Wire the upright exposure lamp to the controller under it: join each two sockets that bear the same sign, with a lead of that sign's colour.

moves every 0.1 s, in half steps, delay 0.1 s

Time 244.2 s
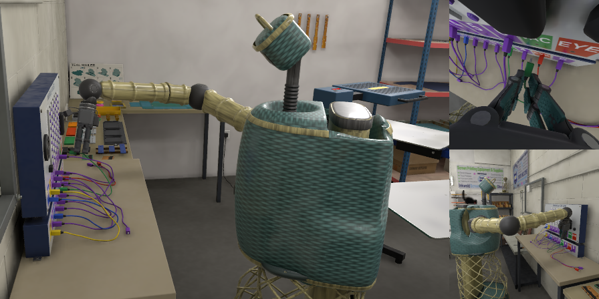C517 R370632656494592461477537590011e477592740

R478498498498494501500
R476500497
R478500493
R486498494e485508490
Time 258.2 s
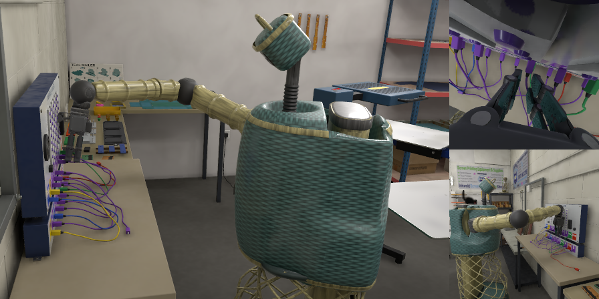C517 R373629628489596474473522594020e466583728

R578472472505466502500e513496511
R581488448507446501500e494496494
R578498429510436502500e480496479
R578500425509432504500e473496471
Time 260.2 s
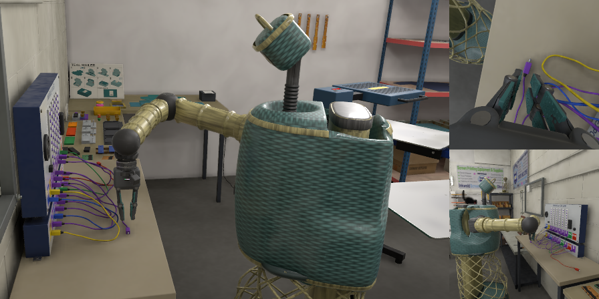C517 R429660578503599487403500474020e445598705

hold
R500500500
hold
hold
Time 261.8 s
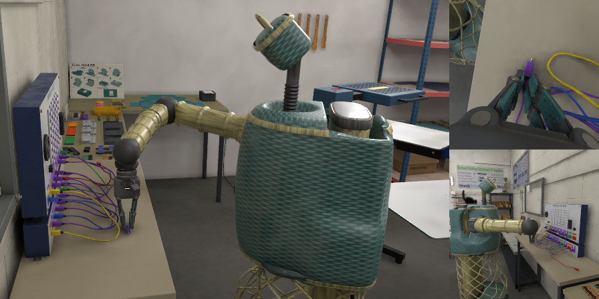C517 R429667578503599486403500475012e445601705

hold
hold
R500486500
R500470500
R500442500e504472503
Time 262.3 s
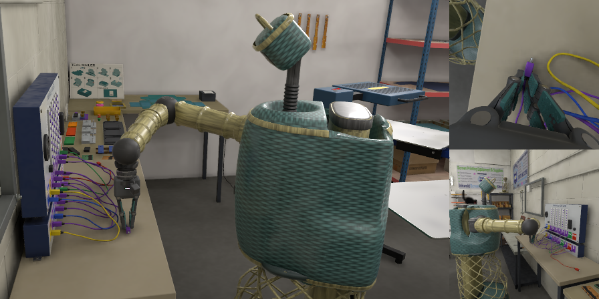C517 R429666578504599486403500475011e445601705

R500420500500502500500e505462502
R496400505499506498500e510450506
R489394513501514497500e514444509
R473400530502530495500e522444520
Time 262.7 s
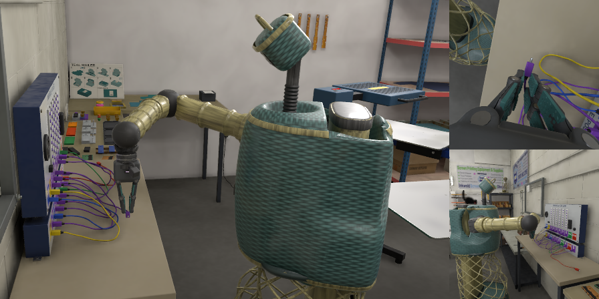C517 R428647579503599486402500478011e447589706

R457412548501548493500e531452533
R447424558497558490500e537460539
R443436562497564490500e537468539
R443458562497566490500e534480539
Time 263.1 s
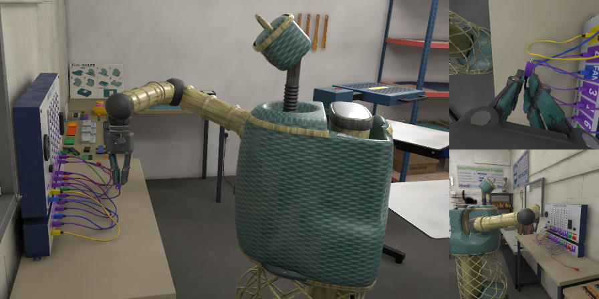C517 R421631588504599484400505508011e453582712

R442478561497568490500e531492538
R439492560495568491500e530498536
R438500558494568494500e529500532
R439502555494566494500e529498532
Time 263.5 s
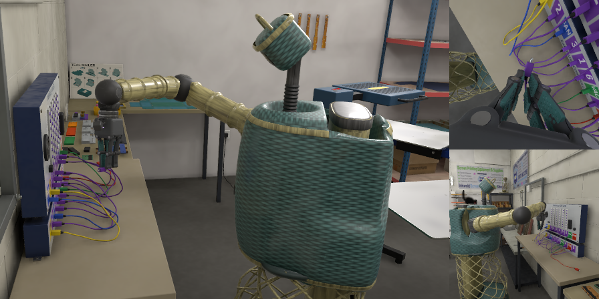C517 R406625603502598479421514560011e461580722

R440502553493566495500e523502526
R435506553492566498500e522504524
R434512546492562498500e517504518
R436520529495546498500e502506504
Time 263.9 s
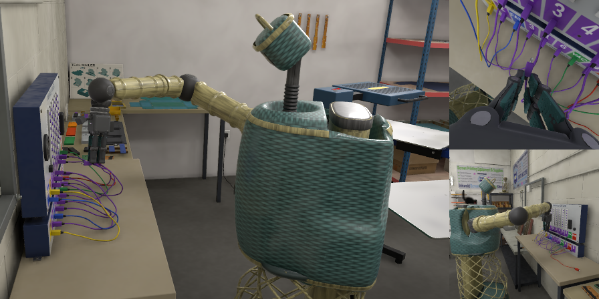C517 R393626614494597475459521589011e466580727

R441528509498526501500e485514490
R456526494499510503500
R474518493
R489508497500500500500
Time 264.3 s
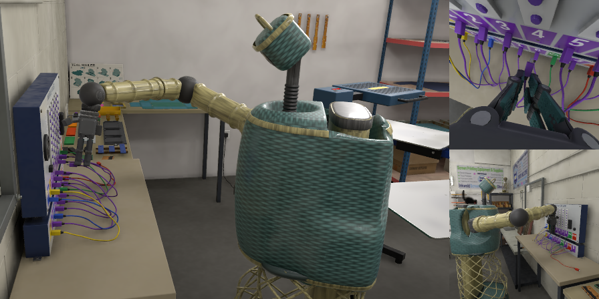C517 R382631616490596474476523594011e463583725

R495502498
R498502496
hold
hold
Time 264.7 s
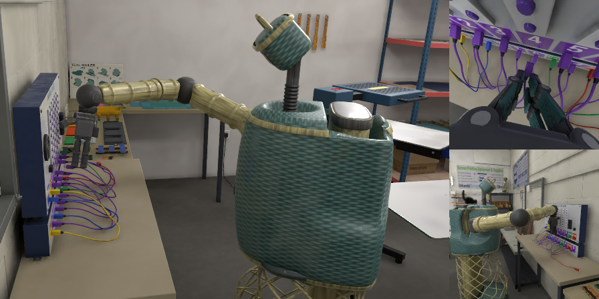C517 R380632616490596474476523594011e462583724

hold
R489498497501500502500
R481498494
R477498492
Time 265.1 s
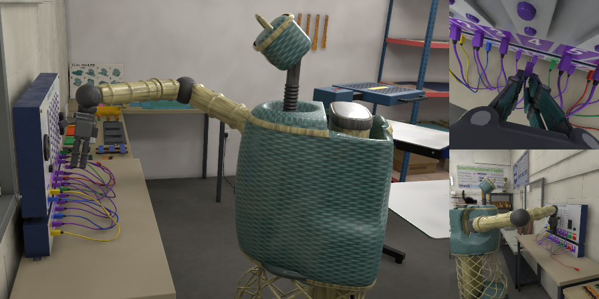C517 R378632616489596474475523594011e461583723

R478498493
R485498497
R489500497
R491500496
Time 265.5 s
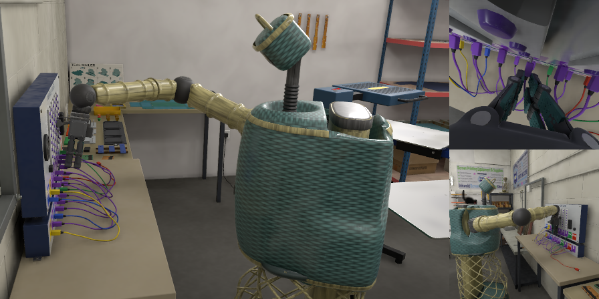C517 R375632615489596474476523594011e459582721

R491500496
R488500495499500503500e496506497
R486500496e496506497
R484498495e495504496
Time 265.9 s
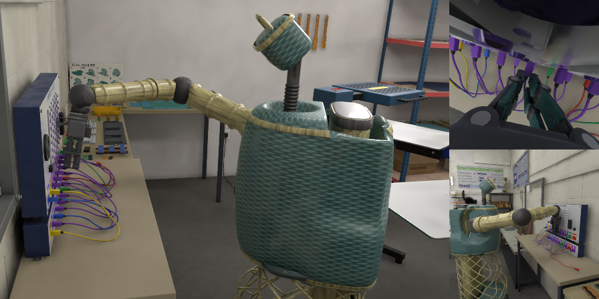C517 R374632614490596474475523594011e458583720

R482498496500502504500e495502496
hold
hold
hold
R479498495
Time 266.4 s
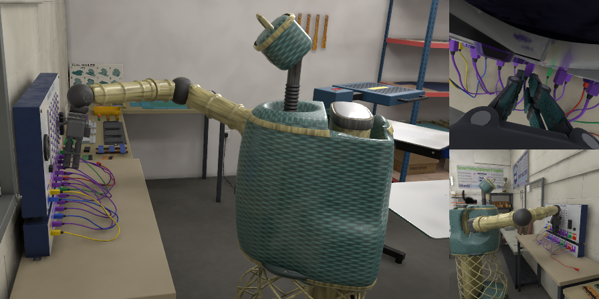C517 R374632614491596475475522594011e458583719

R477498494497502506500
hold
hold
hold
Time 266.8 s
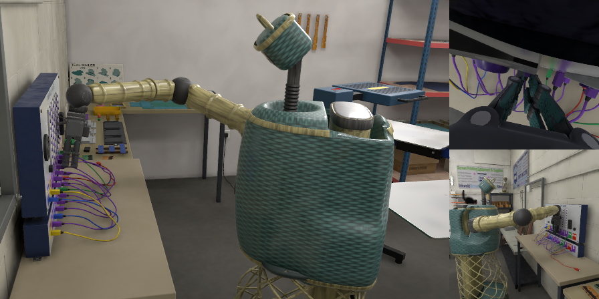C517 R373631614490596474475523594011e457583719

R495502498
R503502501
R504502500
hold
hold
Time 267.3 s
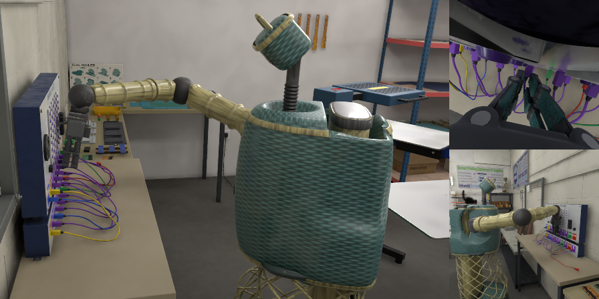C517 R373632614488596474475523594011e459583720

R504500498500500500512
hold
hold
R500500500
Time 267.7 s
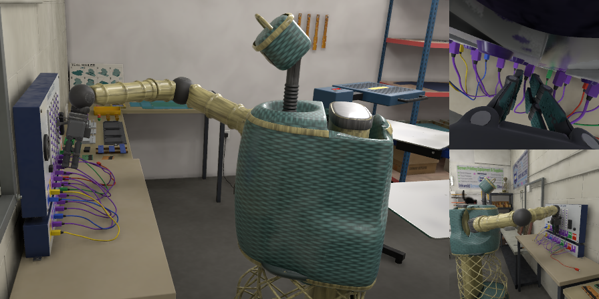C517 R373632614487596474475523594023e459583721

hold
hold
hold
R510492502
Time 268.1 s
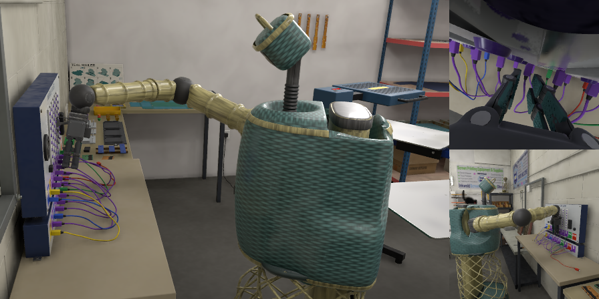C517 R373632614488596474476523594024e459583721

R522484507
R539472522502504499500e528488528
R546464544502512499500e541484539
R534472577504524500500e554484551
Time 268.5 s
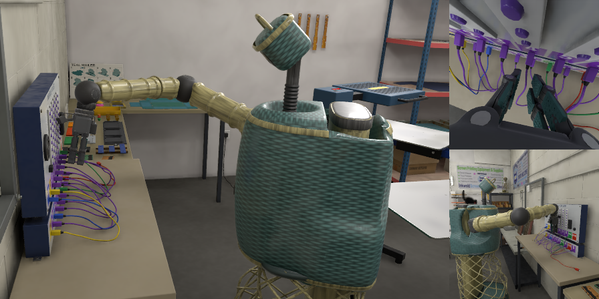C517 R380627619487596475479522595024e465580726

R515486605506534499500e560486554
R499496618508538498500e558490549
R493500619508540498500e552496543
R490498618510540497500e547498538
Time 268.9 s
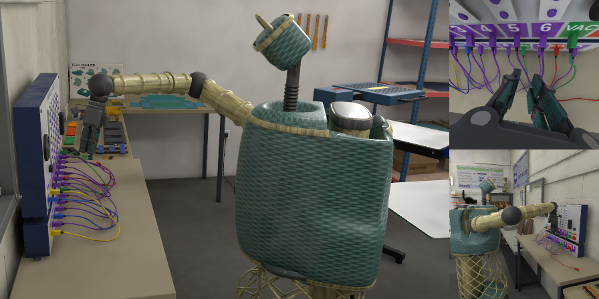C517 R382625643481597484506517598024e477578737

R490500618509540495500e545496533
R489506619509540495500e540500529
R488514618507540496500e536504526
R489528615507540496500e531510524
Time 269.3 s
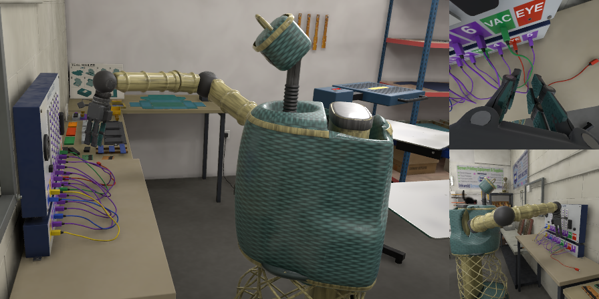C517 R380626665481598493531512594024e484578742

R488540610507538496500e524512519
R487554604507536496500e521520518
R487562600507534496500e515524515
R488568597506534494500e511526512
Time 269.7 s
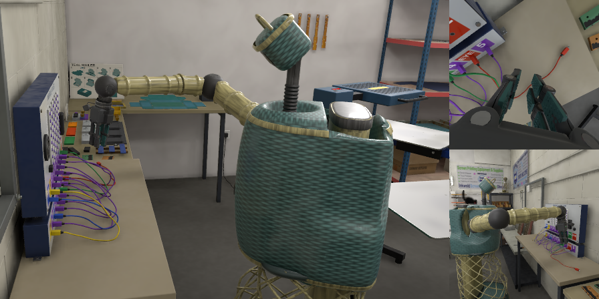C517 R377637691484599503559507581024e491583748

R487570595506532494500e507526510
R487570591504530495500e504524507
R489568585504528495500e500522504
R492560570504524495500e499520503
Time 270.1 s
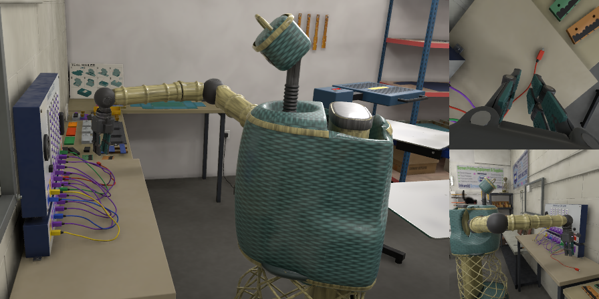C517 R375650709489599508574502567024e492587749

R493550551504518498500e496520502
R494532528503510501500
R498522510
R500512500
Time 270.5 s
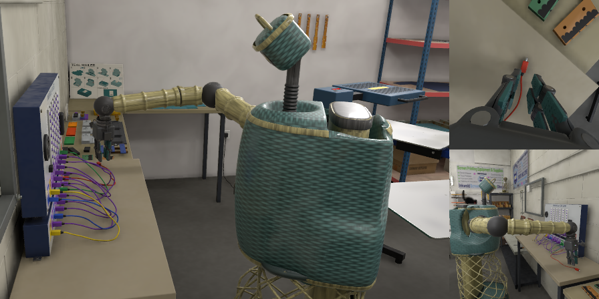C517 R373660719492599511581500558024e492591750

R499506498500500500500
hold
hold
hold
R497506495
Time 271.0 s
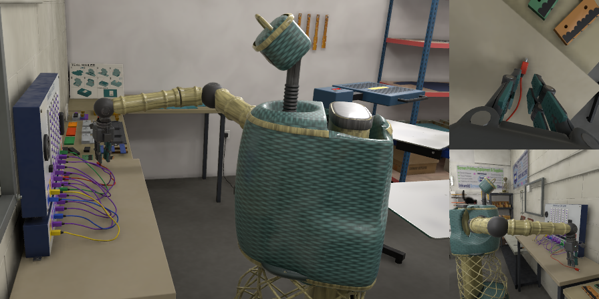C517 R373661719492599511581500558024e492591750

R495514491500498500500
R495524491
R497528495500498500500
R499522498
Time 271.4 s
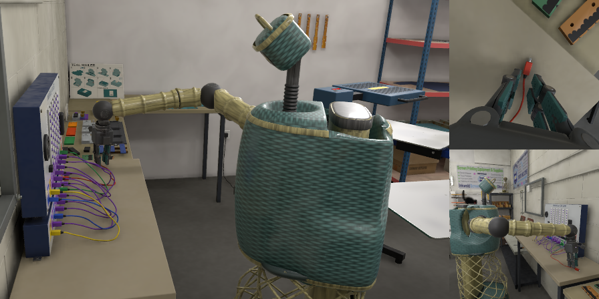C517 R372666718492599511581500559024e490593749

R499512498
R501504497
hold
hold
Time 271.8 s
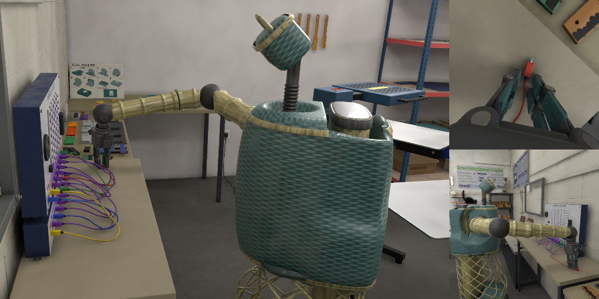C517 R372668718492599511580500559024e490593749

hold
R500500500500500500476
hold
hold
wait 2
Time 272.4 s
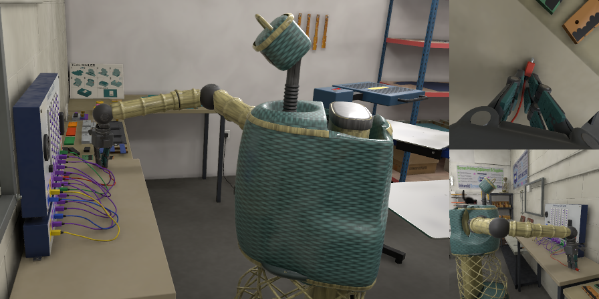C517 R372668718492599511580500559012e490593749

hold
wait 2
R499484498e500500500
R500468496500498500500e503496501
R503444480500488500500e504482500
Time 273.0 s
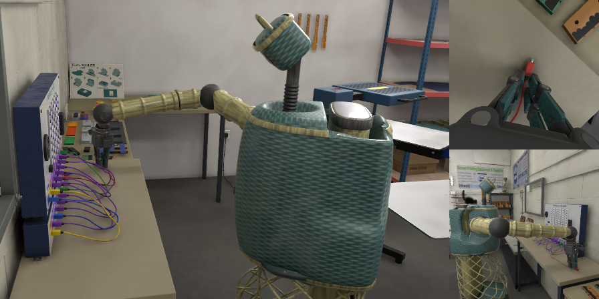C517 R372666718492599511580500560011e490593749

R506426460502474499500e504474498
R506418435503458501500e500472496
R508420417501444502500e499470494
R508424409500436500500e492468489
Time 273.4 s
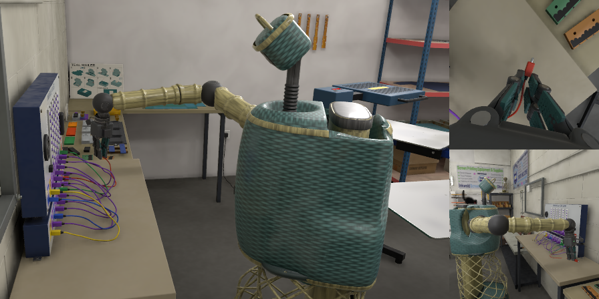C517 R373651708489599510564500577011e491587748

R506422409500434500500e488470486
R503422408500434500500e482474483
R503424408500434500500e478476480
R500436407500434500500e474478477
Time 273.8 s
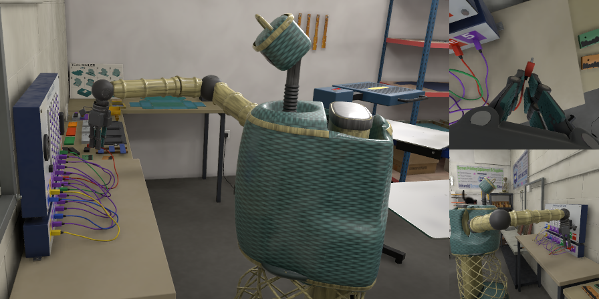C517 R374636691485599504526500596011e489582746

R497456409499436503500e472486477
R480492424498450501500e464498474
R465520446498466501500e458510472
R463528470500484500500
